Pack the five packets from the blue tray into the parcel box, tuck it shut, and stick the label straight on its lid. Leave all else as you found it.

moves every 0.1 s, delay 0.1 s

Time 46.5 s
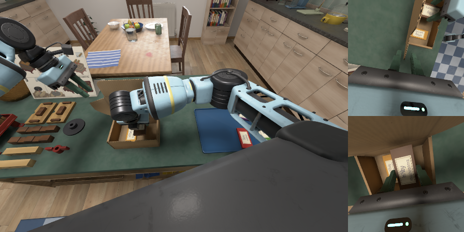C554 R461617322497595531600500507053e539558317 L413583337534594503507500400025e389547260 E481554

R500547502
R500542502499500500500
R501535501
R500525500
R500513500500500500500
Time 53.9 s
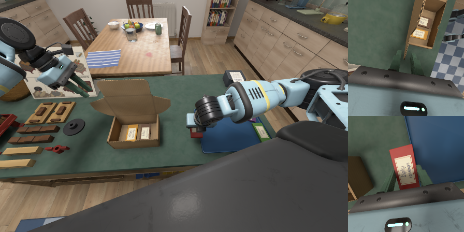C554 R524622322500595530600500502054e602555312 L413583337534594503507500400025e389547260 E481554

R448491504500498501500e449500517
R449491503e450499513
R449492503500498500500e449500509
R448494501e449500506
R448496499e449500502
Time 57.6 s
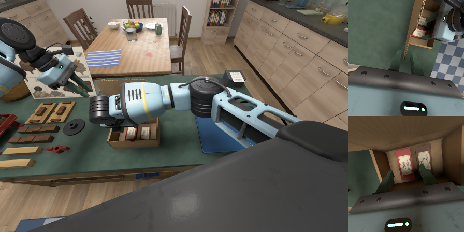C554 R446619320497595530600501509068e523559310 L413583337534594503507500400025e389547260 E481554

R547492507500491500500e551494522
R549499508500490500500e553497518
R550501508501489500500e554498513
R550500508501490500500e555496509
R550502508500490500500e555496505
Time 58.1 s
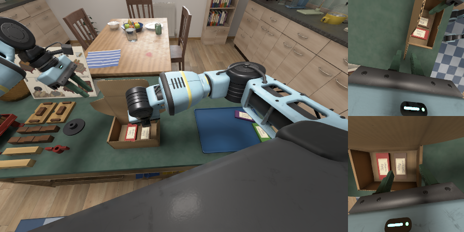C554 R473615324490595530596501528068e550555321 L413583337534594503507500400025e389547260 E481554

R550502509500490499500e555496501
R549502509500490499500e555495497
R549503509500490500500e556494493
R549505509500489500500
R549504510500489500500
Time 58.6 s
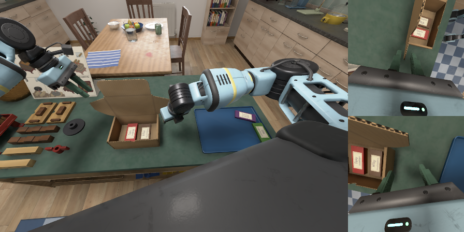C554 R500617329485595528589501546068e581552320 L413583336534594503507500400025e389547260 E481554

R549504511500490500500
R549505510500490500500e548492477
R548505510501490500500
R548504511501490500500
R549505510500490499500
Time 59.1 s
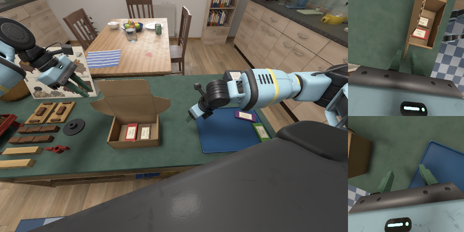C554 R527619335479594525578501563068e610549309 L413583337534594503507500400025e389547260 E481554

R549505511500490500500
R549505511501490500500
R549505511501490500500
R549504510501489500500
R549504510501489499500
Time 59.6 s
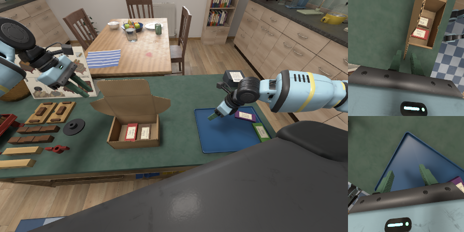C554 R554622340474594521564501577068e629547291 L413583337534594503507500400025e388547260 E481554

R549505510500490499500
R549505510500490500500
R549505511501489500500
R549505510501489500500
R549504510500489500500
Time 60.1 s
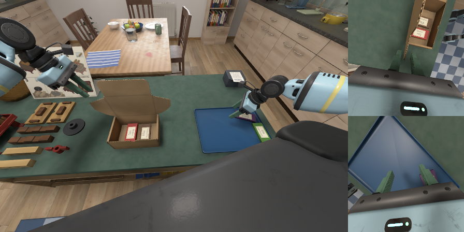C554 R581624346470594516547500588068e638544278 L413583337534594503507500400025e388547260 E481554

R549504510500489499500
R549505510501490499500
R545505509501490500500
R528503505
R509501502
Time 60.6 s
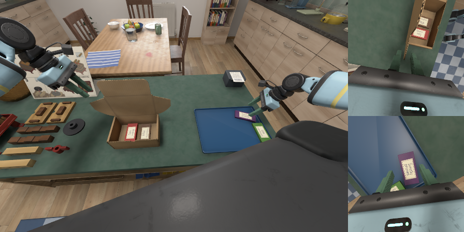C554 R607627351467594510530500595068e639544276 L413583337534594503507500400025e388547260 E481554

hold
R499500500
R499502500
R500515501
R500528501
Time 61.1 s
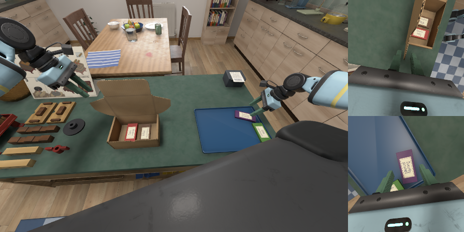C554 R608628352467594511530500595068e639544276 L413583337534594503507500400025e389547260 E481554

R499530500
R499525500
R500518500
R500511500
R500505500
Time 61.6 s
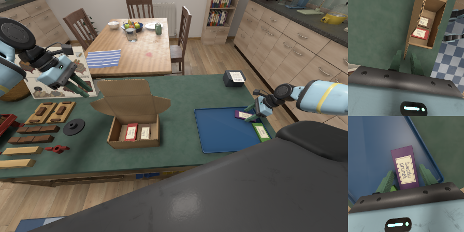C554 R607641351467594510530500595068e636548281 L413583337534594503507500400025e389547260 E481554

R500502500
hold
hold
R500500500500500500477
hold
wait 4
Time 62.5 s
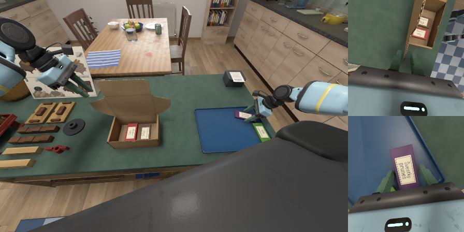C554 R607642351467594510530500595068e636549281 L413583337534594503507500400025e389547260 E481554

hold
hold
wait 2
R497485500500501500500
R490471498500503500500
R475474494500506500500
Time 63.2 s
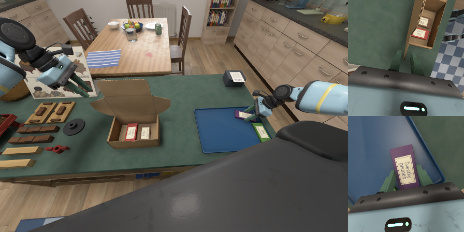C554 R607640351467594510530500595054e636548280 L413583336534594503507500400025e388547260 E481554

R459484490500510500500
R452489489500512500500
R451491489500513501500
R450492488499513501500
R449493488499512501500
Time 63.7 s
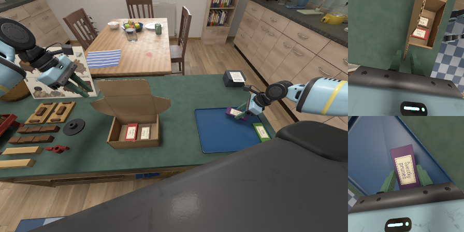C554 R586630347470594517548499588054e638545277 L413583336534594503507500400025e389547260 E481554

R449493489500512501500
R451493488500513501500e488502520
R451493488499513501500e484504524
R450491489500513501500e479508527
R450493487499513500500
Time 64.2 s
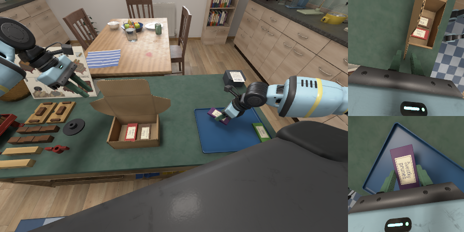C554 R558626340474594523567500574054e633548287 L413583336534594503507500400025e389547260 E481554

R450493488500513500500
R451493488500513501500
R451492488500513501500e462511532
R451493487499513500500e456509533
R451493488499513500500e451509531
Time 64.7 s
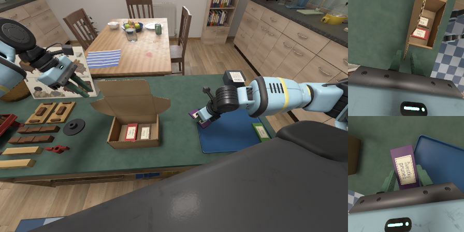C554 R531622333481594529583500556054e616554304 L413583337534594503507500400025e389547260 E481554

R450492488500513500500e448510527
R450492488500513500500e445510523
R451493488500512501500e443507519
R451495488500512501500
R450495490500511500500
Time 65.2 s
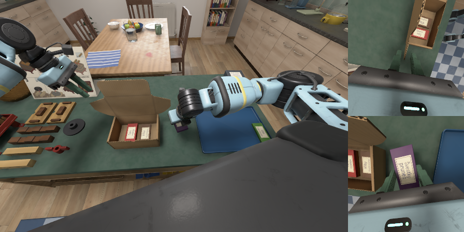C554 R503618327489594533594500534054e586559318 L413583337534594503507500400025e389547260 E481554

R449496493500510500500
R449498495500509501500e442503500
R449499495500508501500e444501496
R449499496500508500500e444502492
R452500496500508500500e449502489
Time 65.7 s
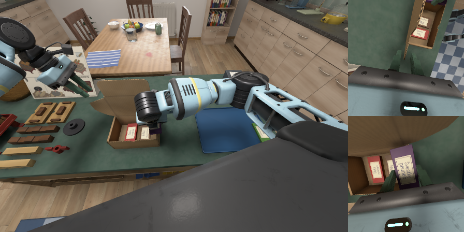C554 R475616323495594534599500515054e553562320 L413583337534594503507500400025e389547260 E481554

R471500498e470500492
R491499500
R501500501500500501500
hold
R500503501
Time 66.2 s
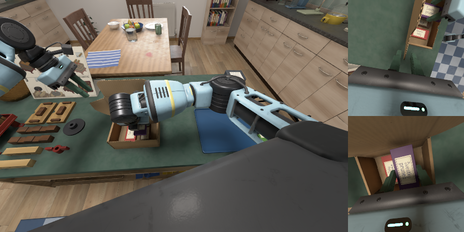C554 R462616322498594534600500507054e539562316 L413583336534594503507500400025e388547260 E481554

R499518501
R500534501500500499500
R500540501
R500537501e498514494
R500530500e498511495
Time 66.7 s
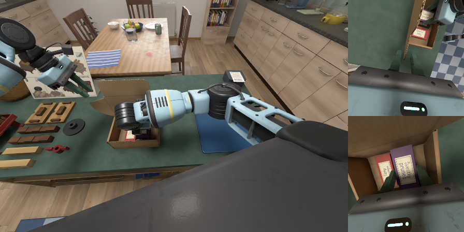C554 R462629322498594534600499507054e539569314 L413583336534594503507500400025e389547260 E481554

R500521500
R500511500
R500503500500501500514
R500500500
hold
